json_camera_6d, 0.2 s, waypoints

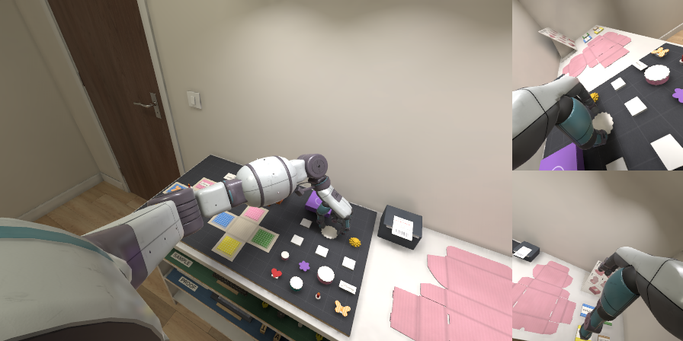R 695 112 165, 0 80 60, 63 -47 62, 119, tips 21 -14 152, 30 130 154, 6 130 155. L 272 208 850, 0 80 60, -87 -30 40, 24, tips 22 -27 153, 22 -90 155, 8 -54 93. Base. Head 39 37. Camera 723, 0 -80 -60
{"right": {"position": [0.695, 0.112, 0.165], "rotation": [-0.775, -0.382, 0.504, 0.633, -0.467, 0.618], "gripper": 0.119, "thumb": [0.021, -0.014, 0.152], "index": [0.030, 0.130, 0.154], "middle": [0.006, 0.130, 0.155]}, "left": {"position": [0.272, 0.208, 0.850], "rotation": [-0.498, 0.519, -0.695, -0.867, -0.297, 0.400], "gripper": 0.024, "thumb": [0.022, -0.027, 0.153], "index": [0.022, -0.090, 0.155], "middle": [0.008, -0.054, 0.093]}, "base": [0.000, 0.000, 0.000], "head": [0.687, 0.647]}

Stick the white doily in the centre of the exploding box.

{"right": {"position": [0.695, 0.112, 0.165], "rotation": [-0.775, -0.382, 0.504, 0.633, -0.467, 0.618], "gripper": 0.119, "thumb": [0.021, -0.014, 0.152], "index": [0.030, 0.130, 0.154], "middle": [0.006, 0.130, 0.155]}, "left": {"position": [0.272, 0.212, 0.853], "rotation": [-0.498, 0.523, -0.692, -0.867, -0.295, 0.400], "gripper": 0.025, "thumb": [0.021, -0.027, 0.153], "index": [0.022, -0.090, 0.155], "middle": [0.008, -0.054, 0.093]}, "base": [0.000, 0.000, 0.000], "head": [0.686, 0.647]}
